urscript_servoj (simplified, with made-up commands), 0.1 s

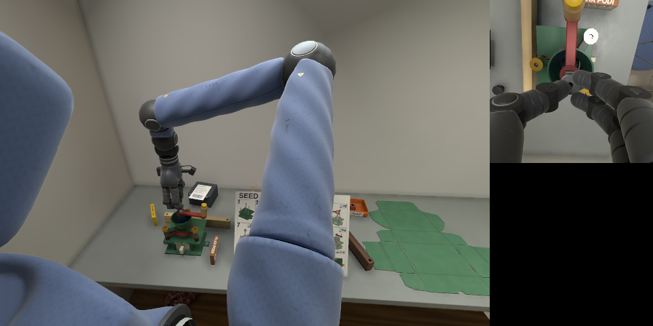R joints 117 8 -107 110 -69 20 5, 618 136 229, 0 0 -100, -99 -12 0, 0, tips 0 -13 175, 15 10 178, -15 10 177. Torso joints 683. Base. Camera 10 -239 798, 84 16 -51, 19 -98 -1
servoj([2.0432, 0.1359, -1.8613, 1.9222, -1.2032, 0.3575, 0.0952])
rq_move(254)
set_thumb([0.000, -0.013, 0.175])
set_index([0.015, 0.010, 0.178])
set_middle([-0.015, 0.010, 0.177])
set_torso([0.683])
set_base([0.000, 0.000, 0.0000])

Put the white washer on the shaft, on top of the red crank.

servoj([2.0366, 0.1348, -1.8654, 1.9202, -1.2011, 0.3504, 0.0933])
rq_move(255)
set_thumb([0.000, 0.022, 0.153])
set_index([0.015, -0.019, 0.161])
set_middle([-0.015, -0.017, 0.162])
set_base([0.000, 0.000, 0.0002])
